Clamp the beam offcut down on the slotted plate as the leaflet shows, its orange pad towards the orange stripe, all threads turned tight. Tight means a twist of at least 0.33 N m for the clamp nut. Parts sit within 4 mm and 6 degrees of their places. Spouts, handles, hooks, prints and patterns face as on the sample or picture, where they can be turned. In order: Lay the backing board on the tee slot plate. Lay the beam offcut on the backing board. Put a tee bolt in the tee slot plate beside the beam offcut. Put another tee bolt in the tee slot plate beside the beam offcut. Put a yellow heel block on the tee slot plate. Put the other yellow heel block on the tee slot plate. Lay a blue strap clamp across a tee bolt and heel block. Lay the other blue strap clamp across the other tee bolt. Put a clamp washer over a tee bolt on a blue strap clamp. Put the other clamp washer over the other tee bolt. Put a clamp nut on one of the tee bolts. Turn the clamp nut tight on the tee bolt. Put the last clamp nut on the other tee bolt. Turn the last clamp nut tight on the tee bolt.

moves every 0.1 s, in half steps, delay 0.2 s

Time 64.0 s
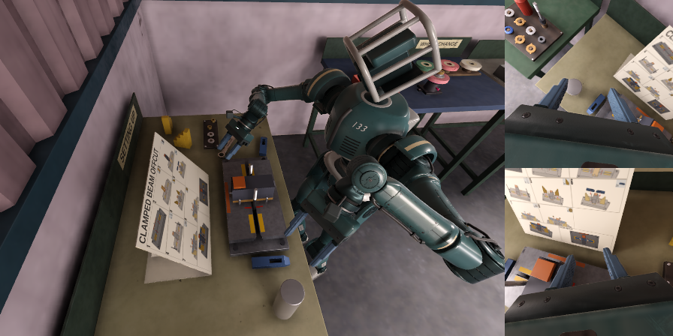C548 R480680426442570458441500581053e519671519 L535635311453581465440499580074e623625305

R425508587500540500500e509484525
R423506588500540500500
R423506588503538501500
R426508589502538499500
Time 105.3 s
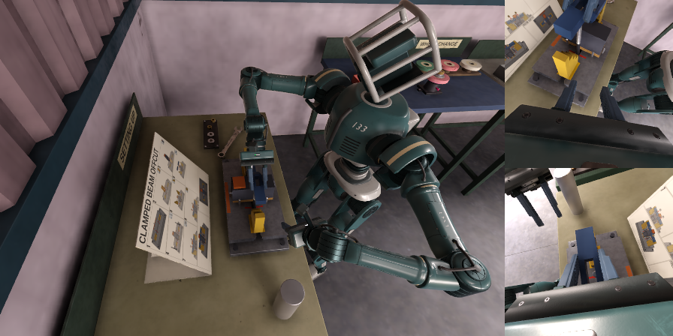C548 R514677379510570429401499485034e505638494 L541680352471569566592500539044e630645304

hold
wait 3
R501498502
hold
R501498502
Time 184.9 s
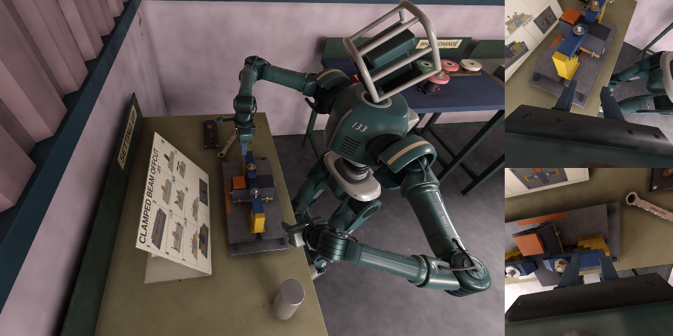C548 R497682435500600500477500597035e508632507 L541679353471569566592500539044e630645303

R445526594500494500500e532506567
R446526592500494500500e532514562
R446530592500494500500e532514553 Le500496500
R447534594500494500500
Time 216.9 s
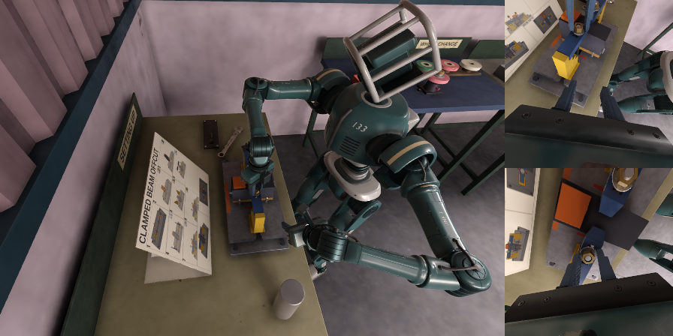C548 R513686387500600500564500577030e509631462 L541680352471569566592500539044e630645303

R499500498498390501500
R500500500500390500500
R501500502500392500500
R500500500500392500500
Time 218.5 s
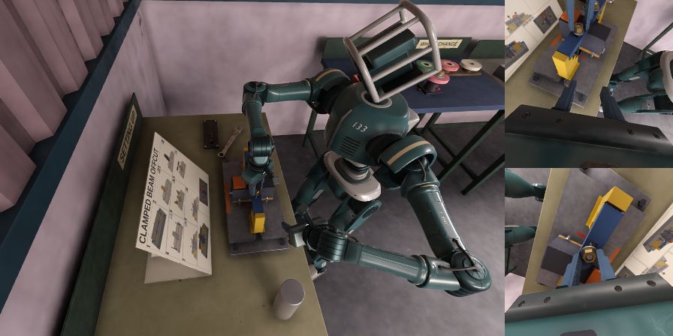C548 R513686387500600500443499418030e508635462 L541680352471569566592500539044e630645303

R500500500500390500500
R500500500500392500500
R500500500500392500500
R500500500501398502500
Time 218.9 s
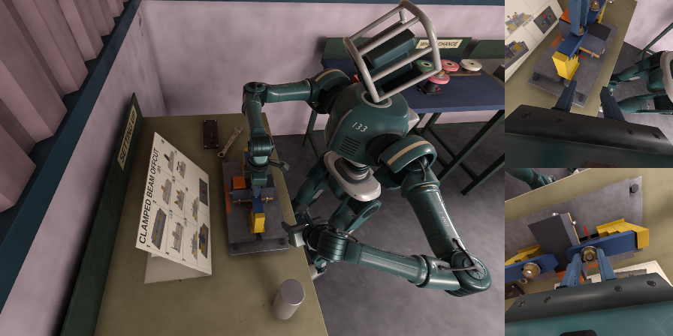C548 R513686387500600499520499402030e508636462 L541680352471569566592500539044e630645303

R500500500500436500500
R500500500500476500500
hold
hold
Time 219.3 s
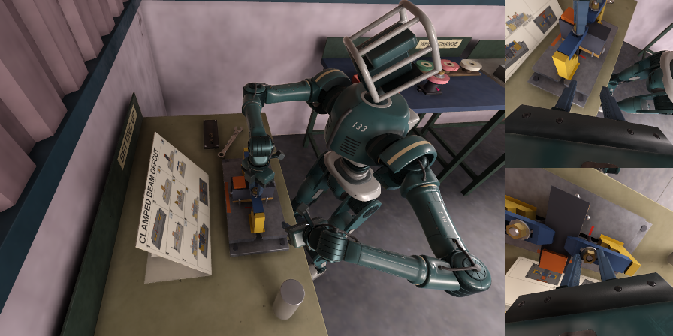C548 R513686387500600500570500428030e508636462 L541680352471569566592500539044e630645303

R500500500500502500471
hold
hold
hold
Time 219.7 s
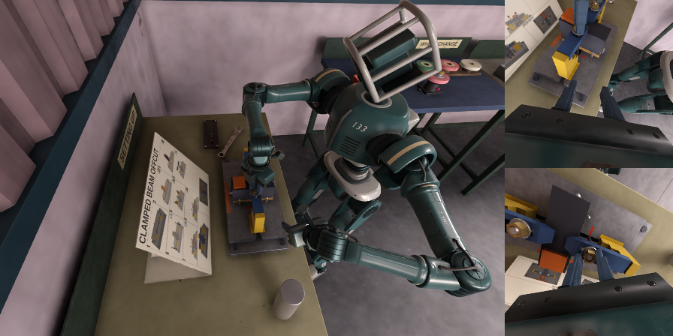C548 R513686387500600500571500429021e508636462 L541680352471569566592500539044e630645303

R500500500500506500500
R500500500500544500500
R500500500500586500500
R500500500500604500500
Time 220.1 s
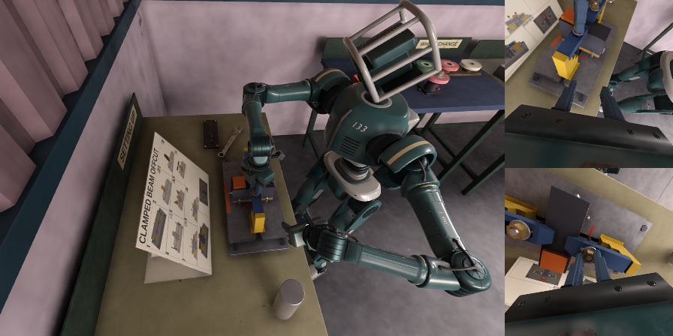C548 R513686387500600500567500425020e508636462 L541680352471569566592500539044e630645303

R500500500500608500500e500490504
R498500501500610500500
R497500499500608500500
R497500499500608500500
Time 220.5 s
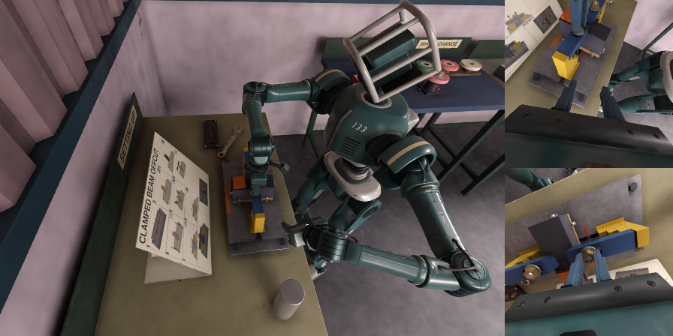C548 R513686387500600499507499400020e508635462 L541680352471569566592500539044e630646303

R500500500500610500500
R498500501501610502500
R498500501501608502500
R498500501502608499500
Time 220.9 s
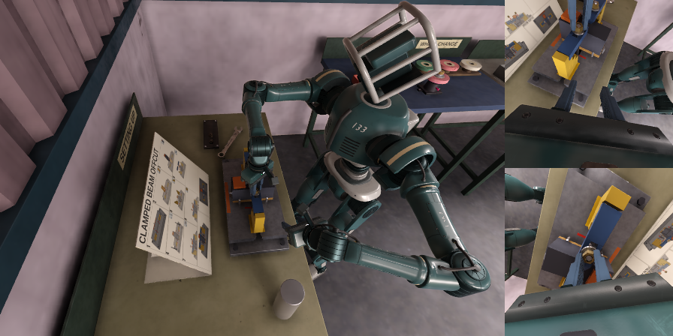C548 R513686387500600499425499434020e508635462 L541679352471569566592500539044e630646303

R498500501500608500500
R500500500500608500500
R500500500503608501500
R500500500502610499500
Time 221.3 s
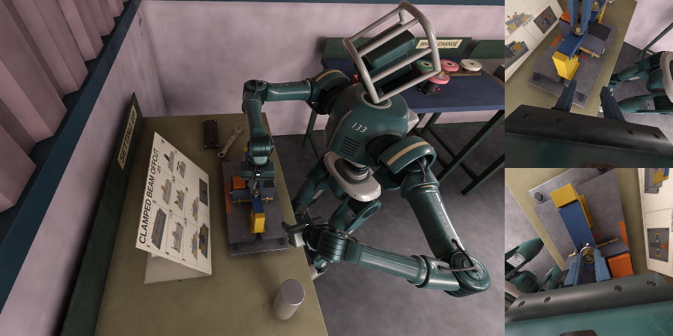C548 R513686387500600499400500507020e508634462 L541680352471569566592500539044e630646303

R500500500500610500500
R500500500500608500500
R500500500502608499500
R500500500502608499500
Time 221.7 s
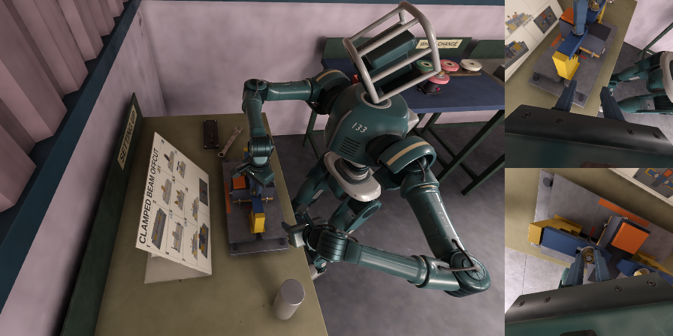C548 R512686387499600499436500577020e509633462 L541680352471569566592500539044e630646303

R500500500500608500500
R500500500500610500500
R500500500499610498500
R500498500499608498500
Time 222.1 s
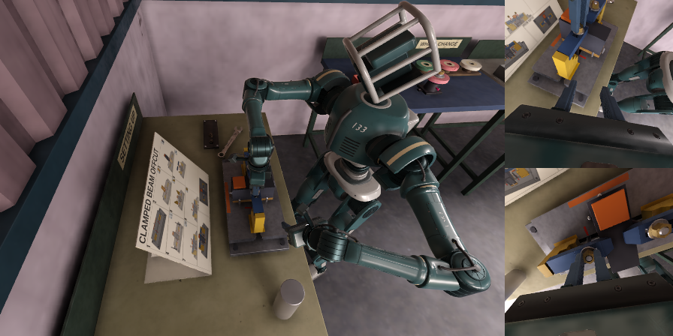C548 R512686387499600500511500599020e509632462 L541680352471569566592500539044e630646303

R500498500500608500500
R502500499500610500500
R501500497500602500500
R499500498499564498500
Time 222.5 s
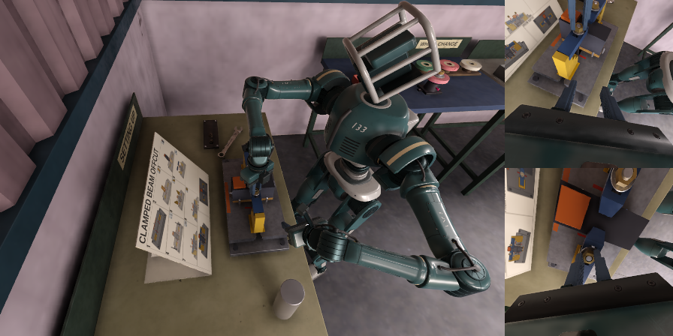C548 R512686387499600500580501561020e509631462 L541680352471569566592500539044e630646303

R499498498499524498500
hold
R500498500
hold
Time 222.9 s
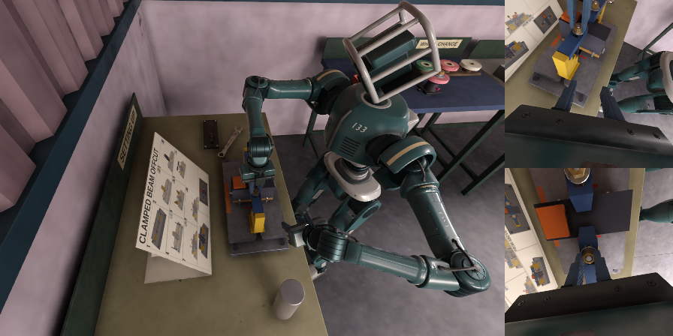C548 R512686387500600500597500526020e509630462 L541680352471569566592500539044e630646303

hold
R500500500500500500510
hold
hold
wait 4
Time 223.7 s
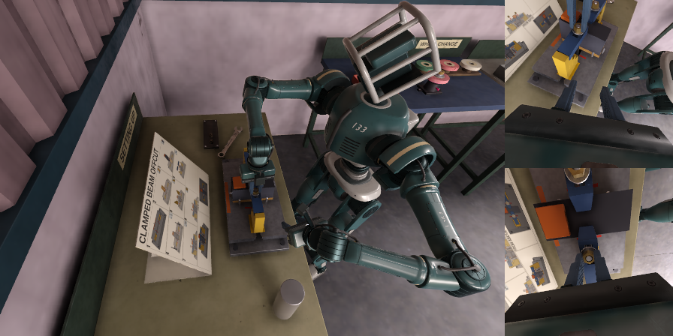C548 R512686387500600499597500526020e509630462 L541680352471569566592500539044e630646303

hold
R500500500500476500500
R500500500500432500500
R500500500500402500500
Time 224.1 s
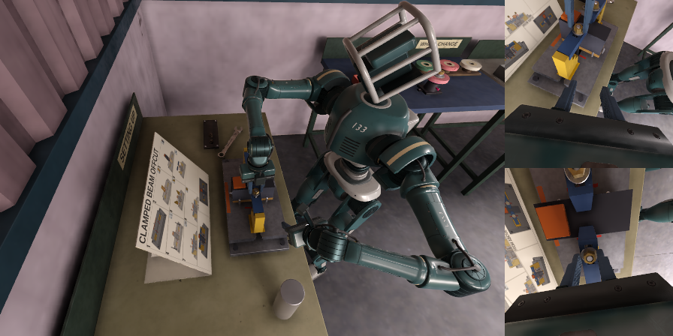C548 R512686387500600499597500526030e509630462 L541680352471569566592500539044e630646303

R500500500498394501500
R500500500498392501500
R500500500501390502500
R500500500501390502500
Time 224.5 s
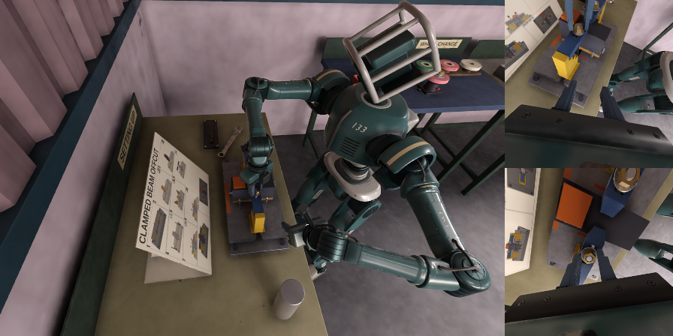C548 R512686386500600499564500577030e509631462 L541680352471569566592500539044e630646303

R500500500500392500500
R498500501498392501500
R498500501498392501500
R500502500500392500500
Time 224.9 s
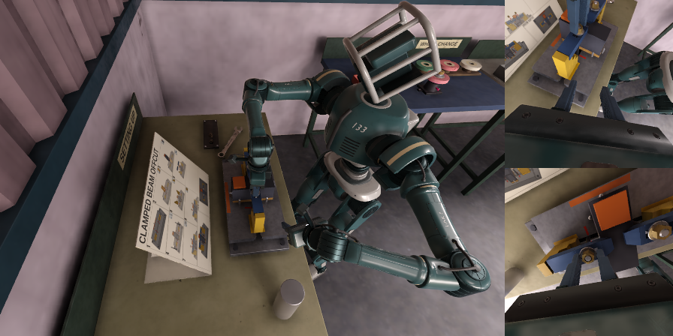C548 R512686386500600500498500600030e509633462 L541680352471569566592500539044e630646303

R501502497500390500500
R501500497500390500500
R500498500498392501500
R498500501498392501500
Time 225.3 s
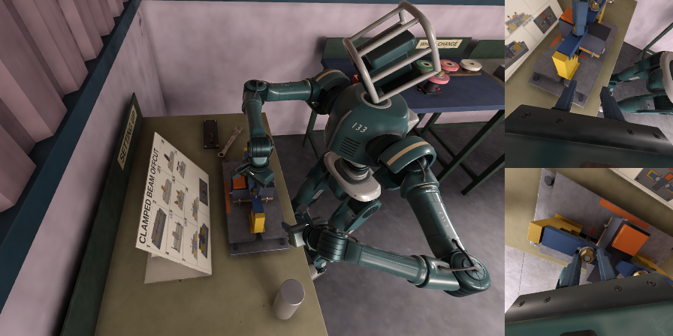C548 R512686386500600500420500560030e509634462 L541680352471569566592500539044e630646303

R498500501500392500500
R500500500501392502500
R502500499498392501500
R502500499500390500500
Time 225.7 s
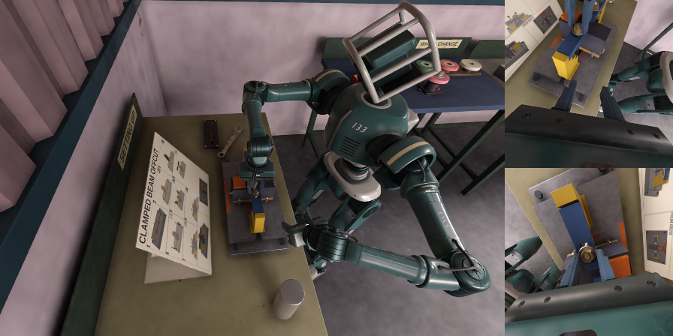C548 R512686387500600499401499484030e508635462 L541680353471569566592500539044e630646303

R500500500500390500500
R499500498500392500500
R498500501500392500500
R500500500500390500500
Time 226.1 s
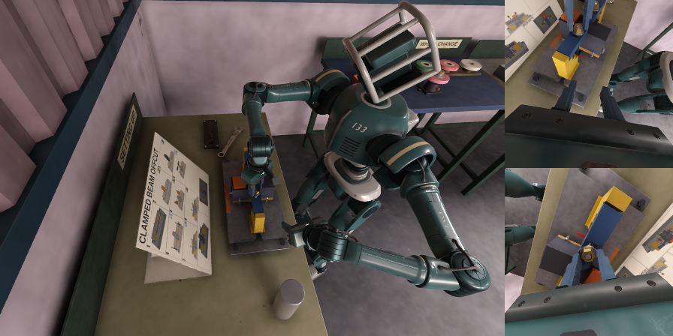C548 R512686386499600499435499424030e508636462 L541680353471569566592500539044e630646303

R500500500498392501500e499494503
R500500500498392501500
R500500500501392502500
R500502500500414500500
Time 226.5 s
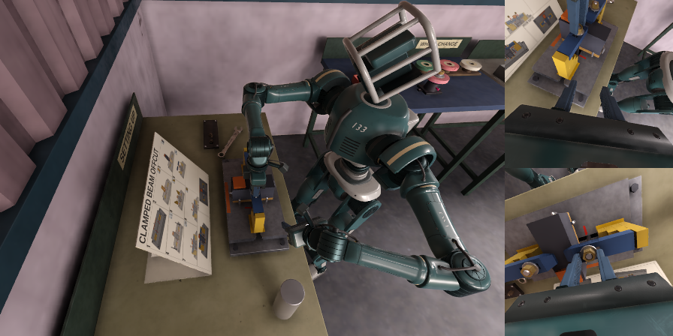C548 R512686386500600499520499402030e508636462 L541679352471569566592500539044e630646303

R499500498500458500500
hold
hold
R500500500500500500500
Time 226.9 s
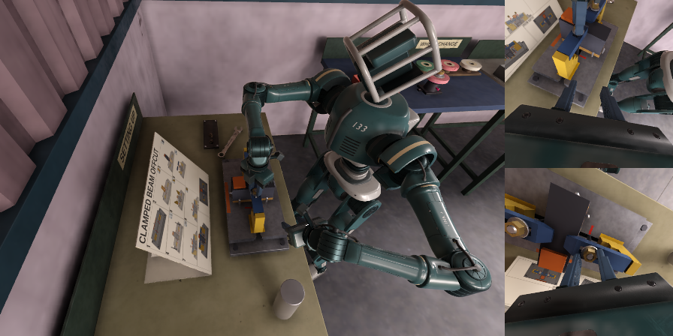C548 R512686386500600499570499429030e508636462 L541680352471569566592500539044e630645303

hold
hold
R500500500500500500471
hold
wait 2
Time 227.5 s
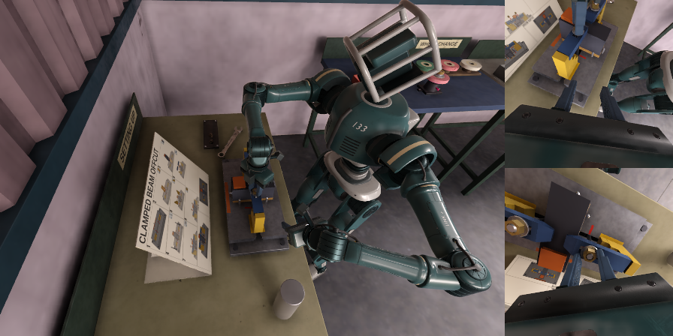C548 R512686386500600499571500430025e508636461 L541680352471569566592500539044e630645303

R500500500500522500500
R501500502500560500500
R501500502500586500500
R500500500500594500500
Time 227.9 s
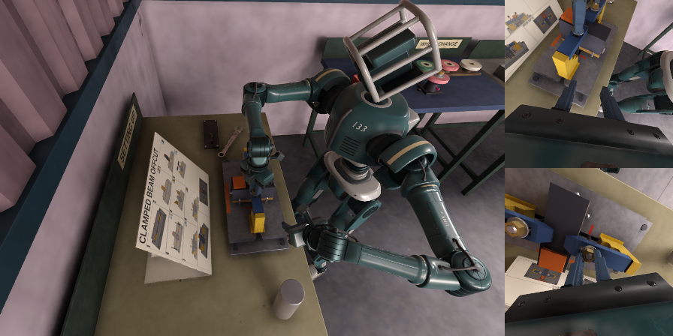C548 R512686386500600499567500425020e508636461 L541680352471569566592500539044e630645303

R500500500500594500500
R500500500500594500500
R500500500499596498500
R500500500499596498500
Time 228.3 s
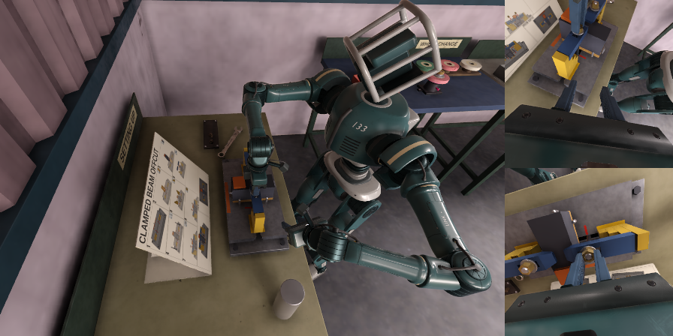C548 R512686386499600500507500400020e508635462 L541680352471569566592500539044e630645303

R500500500500596500500
R500500500500594500500
R500500500500594500500
R500500500500596500500
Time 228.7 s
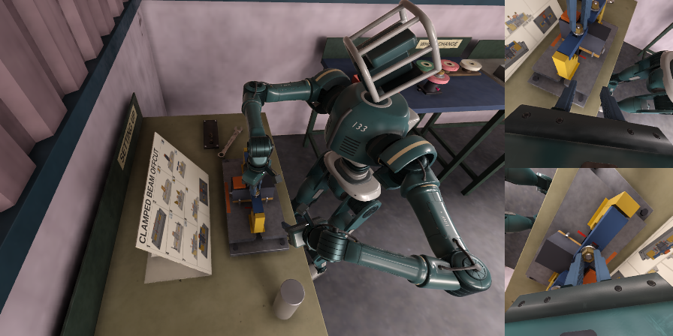C548 R512686387500600500440500420020e508635462 L541680352471569566592500539044e630645303

R500500500501576502500
R500500500499538503500
hold
hold
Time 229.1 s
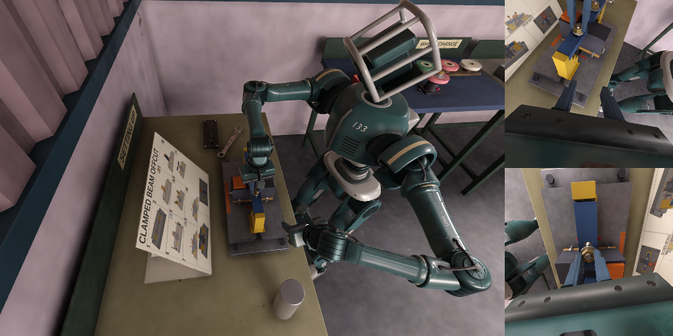C548 R513686387500600500404500472020e508635462 L541680352471569566592500539044e630645303

hold
R497502504500514500500
R497502506500532500500
R497502506501546502500
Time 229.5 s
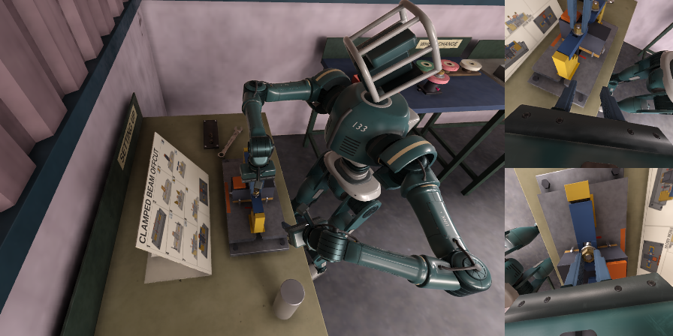C548 R513686387500600499403500478020e508634462 L541680352471569566592500539044e630645303

R499502503501552502500
R500502500501554502500
R500502500501556502500
R500502500501556502500
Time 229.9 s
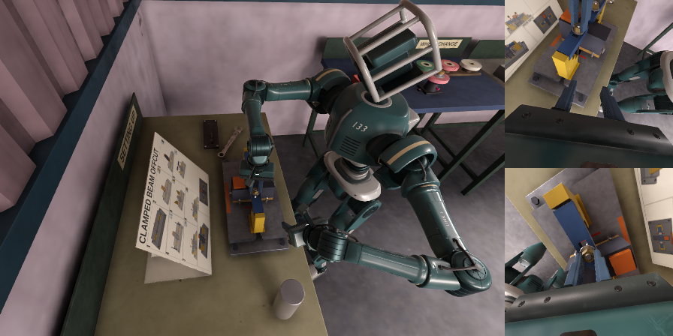C548 R512686387500600499400500507020e508634463 L541679352471569566592500539044e630645303

R500502500501556502500
R500504500500556500500
R499504498500556500500
R497504499501556502500
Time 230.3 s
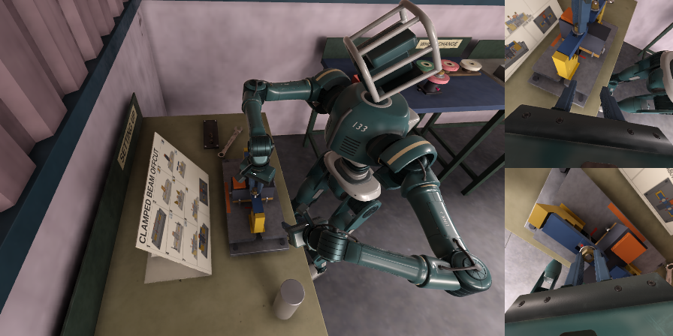C548 R513687387500600500414500551020e508634463 L541680352471569566592500539044e630645303

R498504501501556502500
R498504501501556502500
R498504501501556502500
R498504501501556502500
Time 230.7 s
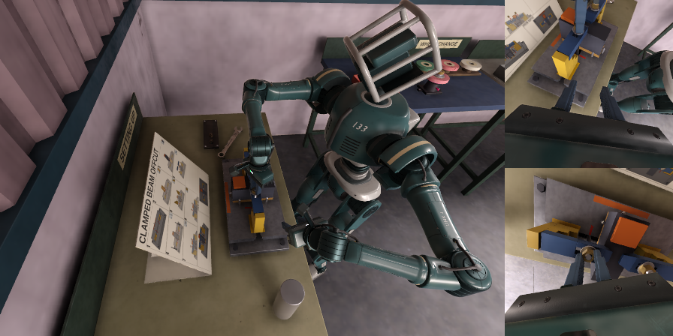C548 R513686387500600499442501582020e508634463 L541680352471569566592501539044e630645303

R498504501500556500500
R498504501500556500500
R498504501503556501500
R498504501503556501500
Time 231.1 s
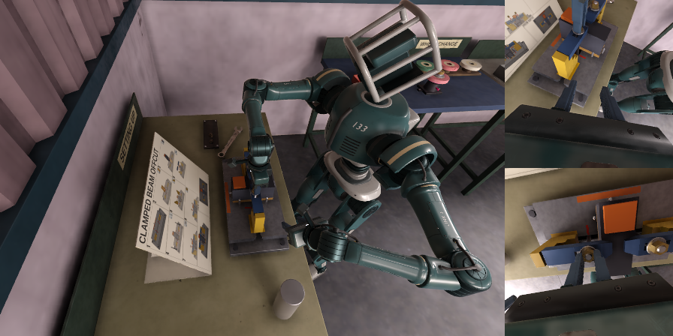C548 R513686387500600499480501598020e508633463 L541680352471569566592500539044e630645303

R498504501500556500500
R498504501500556500500
R498504501502556499500
R498504501502558499500
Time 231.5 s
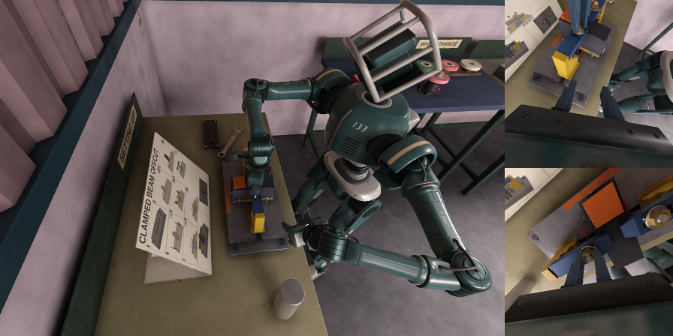C548 R513686387500600499517501599020e508633463 L541680352471569566592500539044e630645303

R498504501500558500500
R496504502500556500500
R496504502501556497500
R496504502501556497500
